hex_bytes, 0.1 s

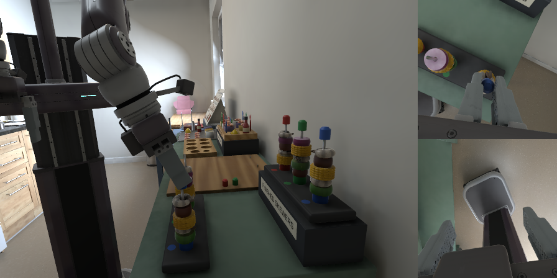R -424 86 451, 0 100 0, -94 0 -34, 94. L -58 153 372, 38 91 14, 34 0 -94, 17. Base. Camera 317, -1 23 97, 100 4 0

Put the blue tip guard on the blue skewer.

800800800800800800000800800800800800800FFE800800800
